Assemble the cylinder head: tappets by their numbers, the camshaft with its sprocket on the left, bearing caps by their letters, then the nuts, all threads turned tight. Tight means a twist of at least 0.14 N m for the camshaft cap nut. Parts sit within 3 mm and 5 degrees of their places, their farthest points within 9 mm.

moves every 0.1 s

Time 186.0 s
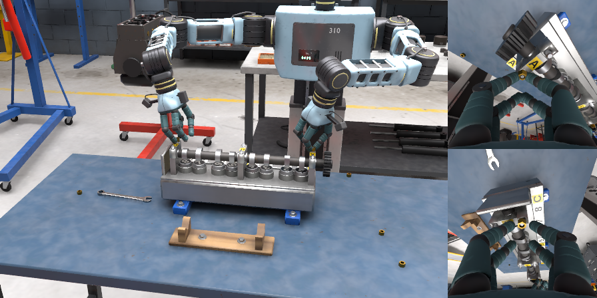C524 R469630565528595489538500593021t518481631i519518631m481519631r481482631e458573648 L557632553483595525417500445006t518511630i519489630m481495627r481505627e633585577

L507501502499542500500
L508500502500545500500
L508500501500546500500
R502499500 L508500501500545500500
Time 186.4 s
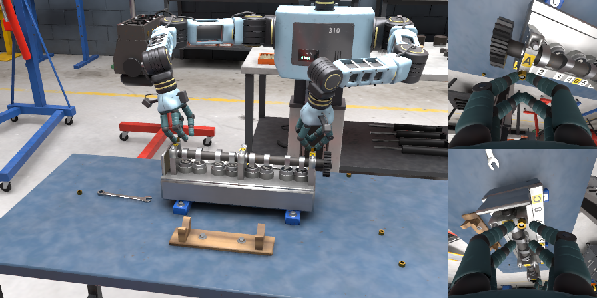C524 R469630565528595489538500593021t518481631i519518631m481519631r481482631e458573648 L559632554496595530401500488006t518511630i519489630m481495627r481505627e626583578

L507500500500543500500
L507500500499541500500
L507500499499537500500
L506500499500533500500
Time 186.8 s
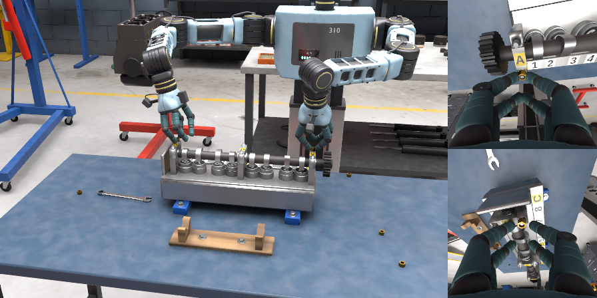C524 R469630565528595489538500593021t518481631i519518631m481519631r481482631e458573647 L561632553511595528407500536006t519511630i519489630m481495627r481505627e621581579

L505500499500523500500
hold
hold
hold
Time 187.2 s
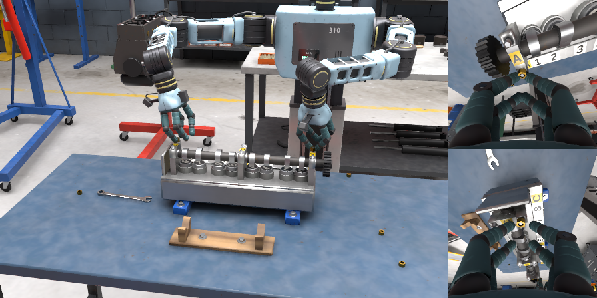C524 R469630565528595489538500593021t518481631i519518631m481519631r481482631e458573647 L562632554515595526414500550005t518511630i519490630m481495627r481505627e619580580

Lt500474484i500537472m500531476r500469476
hold
hold
Rt500506500i500495500m500495500r500504500 Lt501479489i500530481m500525484r500475484
Lt500493497i500511495m500509495r500491495
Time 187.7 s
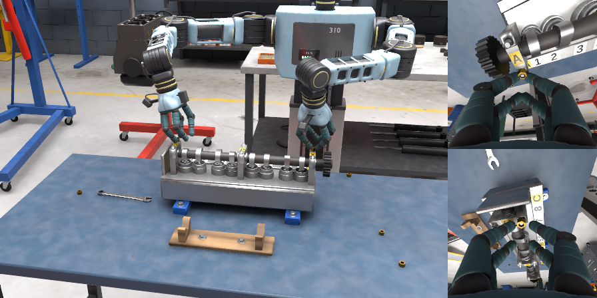C524 R469630565528595489538500593017t518484632i519517631m481517631r481483631e458573647 L562632554515595526414499551005t518511630i519489630m481495628r481505628e619580580

Rt500506500i500495500r500505500 Lt500501500i500499500m500499500r500501500
Rt500501499i500496500m500496500r500504500 Lt500503500i500497500m500497500r500503500
Rt500504498i500496498m500496498r500504498 Lt501504500i500495500m500496500r500504500
Rt500507497i500492497m500492497r500507497
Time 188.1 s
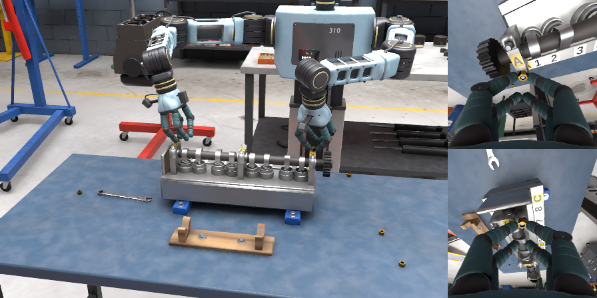C524 R469630564528595489538500593010t518487631i519513631m481512630r481488630e458573647 L562632553515595526414500551014t518515630i519485630m481491628r481508628e619580580

Rt500509496i500488494m500490495r500510495
Rt500508497 Lt500501500i500499500
Ri500488495m500494498r500506498 L501499502500498500500
R501499501500503500500 L500499502500490500500
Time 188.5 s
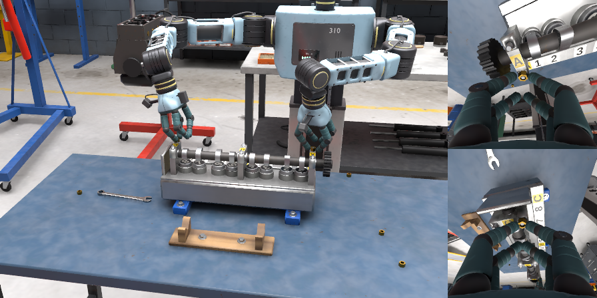C524 R469630564528595489538500593008t518488630i519512630m481506628r481493628e458573647 L562632553515595526413500550016t518517630i519484630m481490628r481510628e619580580

R501499500500508500500 L499499503500480500500i500499500m500496501r500504501
R500499499500519500500 L498499503500473500500t500501500m500494502r500506502
R499499498500531501500 L498498502500471500500i500498501m500493503r500507503
R497499497500546501500 L499498502500478500500t501501501r500506502
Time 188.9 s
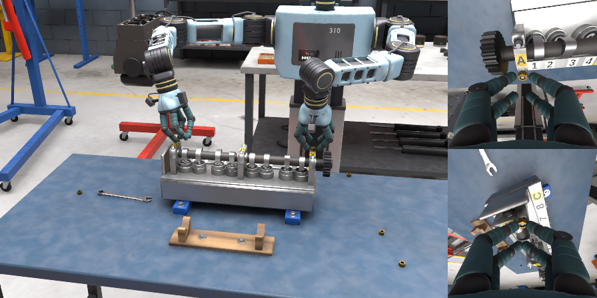C524 R468631564526595485552500585008t518488630i519512630m481506628r481493628e458573649 L561632553509595529404500528018t518517630i519483630m481486629r481514630e621581579

R496499497500560501500 Lm500496502
R494499497499569500500e497498514
R494499498499573500500e498497509 Lt500501500
R493499500499575499500e500495502 Lm500499500
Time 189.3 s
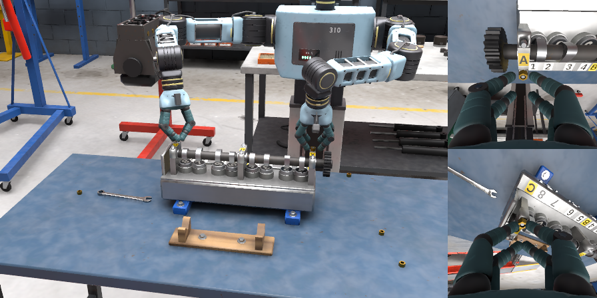C524 R466631562506596472597501524008t518488630i519512630m481506628r481493628e456573654 L560632553506595530402500517020t519518631i519482631m481482631r481518631e622581579

R493499501499575499500
R493499503499575500500
R493499504500575500500
R494499506500576500500
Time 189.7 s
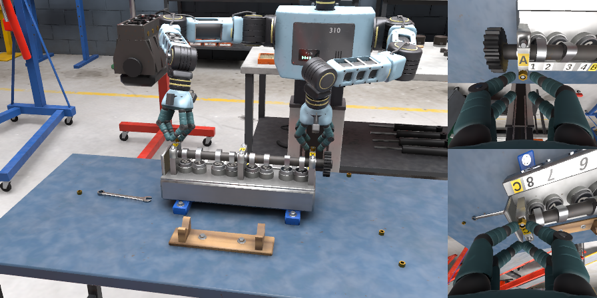C524 R463631562487596474589500455008t518488630i519512630m481506628r481493628e457572652 L560632553506595530402500517021t519519631i519482631m481482631r481518631e622581579

R495499508500576500500
R497499509500576501500e510493470
R499499509500576501500
R500499510500576501500
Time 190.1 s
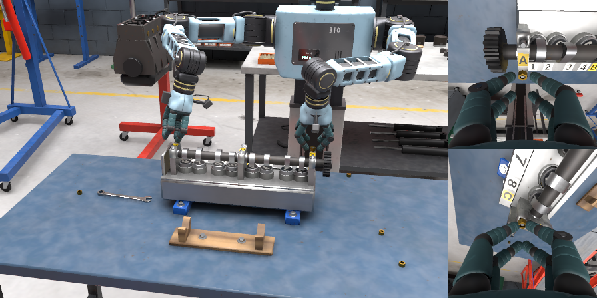C524 R461631565472596493528501404008t518488630i519513630m481506628r481493628e459570644 L560632553506595530402500518021t519519631i519482631m481482631r481518631e622581579

R502498510499575501500
R504498509500575501500
R505499509500575501500e513501475
R507499508500575501500e512502478
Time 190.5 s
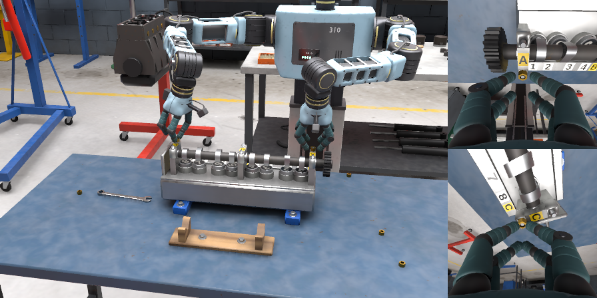C524 R462631569477596518440501420008t518488630i519512630m481506628r481493628e463571635 L560632553506595530402500518021t519519631i519482631m481482631r481518631e622581579

R508499507500575501500e511501480
R509499505500575501500e509503485
R510499504500575500500e506503489
R510499502500575500500
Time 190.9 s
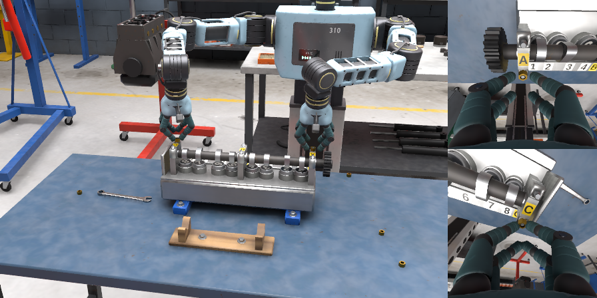C524 R464631570497595530401500489008t518488630i519513630m481506628r481493628e466571631 L560632553506595530402500518021t519519631i519482631m481482631r481518631e622581579

R510499500500575500500
R509499498500575501500
R509499497500573501500
R507499496500564500500
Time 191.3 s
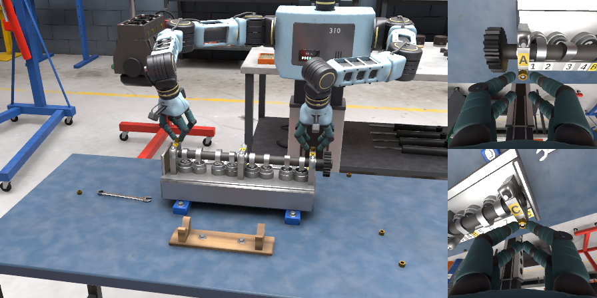C524 R468631569519596523423500564008t518488630i519512630m481506628r481493628e464573633 L560632553506595530402500518021t519519631i519482631m481482631r481518631e622581579

R505499497500551500500e493501514
R503499498500533500500t501507498i499487495e496498507
hold
R502499501500507500500
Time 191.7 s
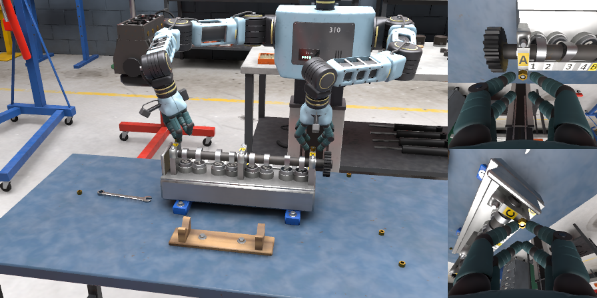C524 R468631568526596515451500587008t518488631i519512630m481506628r481493628e462573637 L560632553506595530402500518021t519519631i519482631m481482631r481518631e622581579

R501499501
R501499501
hold
R501499501500498500500t500506497i500491496m500497498r500503498 Lt500495500i500505500m500505500r500496500
R500499502500487500500t500502500i500497499m500499500r500501500 L501499501500499500500
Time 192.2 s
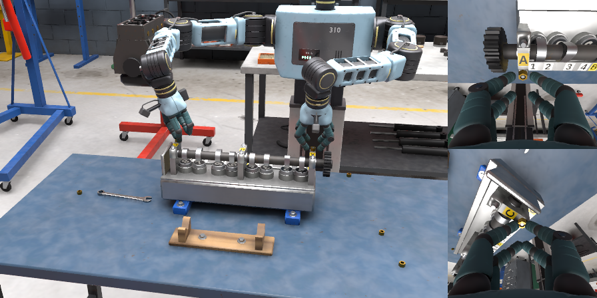C524 R469631568526595514452500587008t519488631i519512630m481506628r481493628e462573637 L560632553506595530402500518019t519518631i519482631m481482631r481517631e622581579

R499499503500473500500t500499500i500501500m500501500r500499500 Lt500495500i500505500m500505500
R498498505500455500500t500497500i500503500m500503500r500497500 L501500501500498501500t500495500i500505500m500505500r500496501
R496498506500440500500t500495500i500505500m500505500r500495500 L501500501t500495500i500504500m500505500r500496501
R495498505500431500500 Lt500500499i500501500r500496500
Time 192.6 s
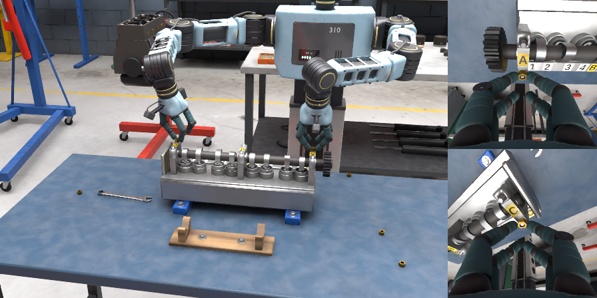C524 R467630569519595523422500562015t519485631i519515631m481509628r481491628e464573633 L560632553505595530401500516010t519513632i519487632m481488631r481513631e623581579

R494498504500426500500i500502500e508495488 L501500501500500500500t500487494i500521490m500519491r500482491
R493498502500425500500i500501500m500505501r500496501e505495493 Lt500476486i500536476m500533478r500468478
R493498501500424501500i500501500m500506502r500495502e501493499 Lt500474485i500538473m500532475r500468476
R493498499500424501500r500495502e498495504 Lt500477488i500534478m500526482r500474483
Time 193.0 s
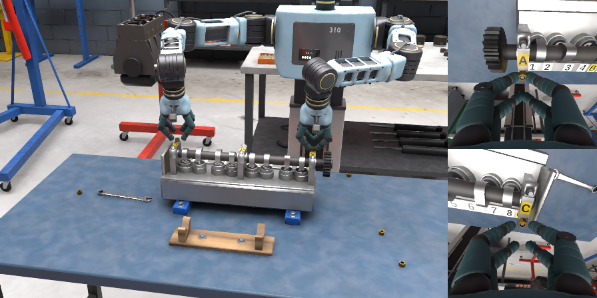C524 R464630570496596529401500487020t519482631i519517631m481514629r481486629e465571631 L560632553505595530401500516006t519511630i519489631m481496628r481505628e622581579

R493499497500424501500m500504502r500496502e495496509 Lt500479489i500533479m500525483r500476484
R494499496501424500500m500503501r500497501e493498513 Lt500477488i500534477m500526481r500474482
R495499494501424500500e491498518
R497499493501424500500e490497521 Li500535477
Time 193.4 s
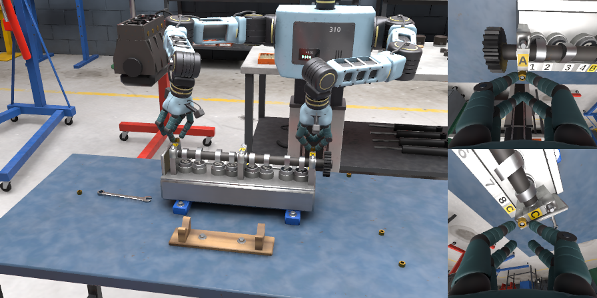C524 R461630568476596517443500418020t519482631i519518631m481518631r481482631e463570635 L560632553505595530401500516006t519511630i519488631m481496628r481506628e622581579

R499499493500424500500
R501499493500424500500
R503499493500424500500
R504499493500424500500
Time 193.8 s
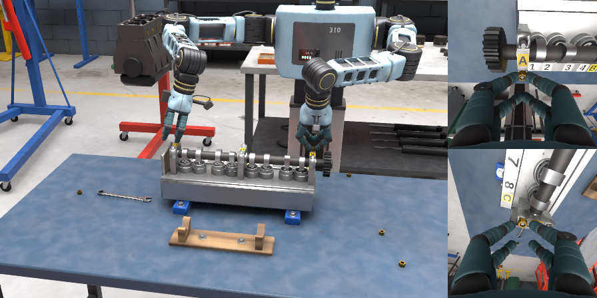C524 R461630566471596497511500401020t519482631i519518631m481518631r481482631e460570643 L560632553505595530401500516006t519511630i519489631m481496628r481506628e622581579

R506499493500424500500
R507499494500424501500e493504525
R508498495499424500500e495502520
R509498498499424500500e496502517
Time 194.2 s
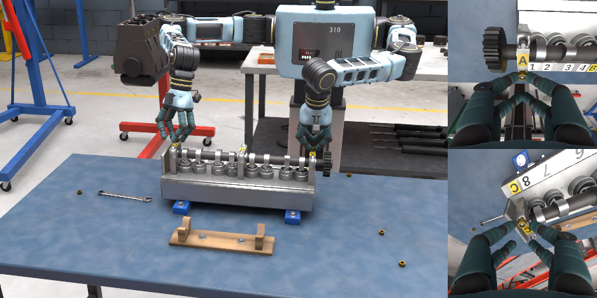C524 R463630563483596477581500441020t519482631i519518631m481518631r481482631e457572652 L560632553505595530401500516006t519511630i519488631m481496628r481506628e622581579

R509499499499424500500e498502510
R509499501499424500500
R510499502499424500500
R509500504499424500500
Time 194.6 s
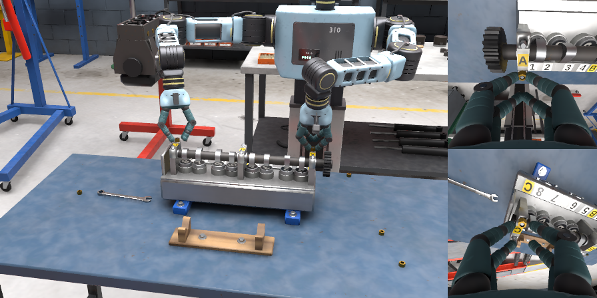C524 R466630562509596472596500529020t519482631i519518631m481518631r481482631e456573654 L560632553505595530401500516006t519511630i519488631m481496628r481506628e622581579

R509500506499425500500 Lt500478489i500534477m500526482
R507500506499435500500
R505500505499448500500e505500482
R504500504499466500500e504499486
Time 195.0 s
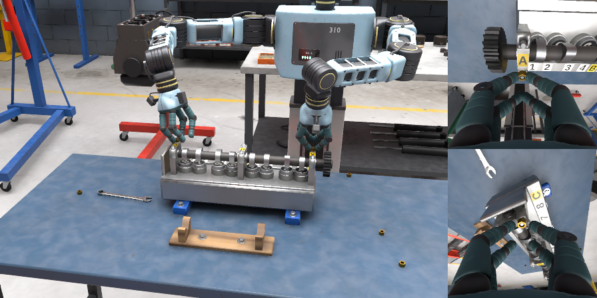C524 R468631564526595485552500586020t519482631i519518631m481518631r481482631e457574649 L560632553505595530401500516006t519511630i519489631m481496628r481506628e622581579

Re503496490 Lt500479489i500534478m500525483r500475484
hold
hold
R501499501
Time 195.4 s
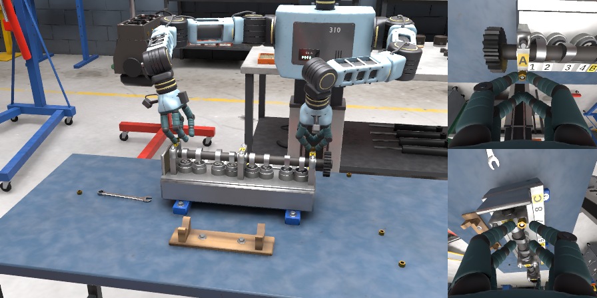C524 R469631565528595489538500593020t518482631i519518631m481518631r481482631e458573648 L560632553505595530401500516006t519511630i519489631m481496628r481506628e622581579

Li500533479m500524484r500476484
L502499501500502500500
L503500501500512500500
L504500501499522500500
